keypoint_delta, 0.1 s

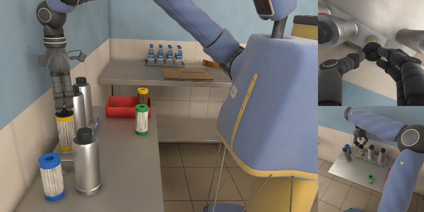R -296 296 701, 0 100 0, 47 0 -88, 26, tips 0 -25 177, 15 24 178, -15 24 178. Base. Camera 511, 2 39 92, 100 -5 0

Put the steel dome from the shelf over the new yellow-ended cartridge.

R510483489499500499501500500t500500500i500501500m500500500 B500500500
